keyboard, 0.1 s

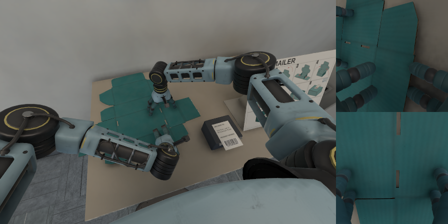R -33 553 424, 0 100 1, -93 0 -36, 112, tips 18 -66 131, 19 67 131, -19 67 130, -19 -66 131. L -5 547 245, 3 76 65, 44 58 -69, 39, tips 19 28 112, 19 -27 112, -19 -27 112, -19 27 112. Base. Head -20 54. Camera 567, 0 81 58, 100 0 0

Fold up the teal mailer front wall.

R> x10 L> r7 w2 e2 j1 x5 thumb 0 -2 -1 index 0 3 -2 middle 0 3 -2 ring 0 -3 -2
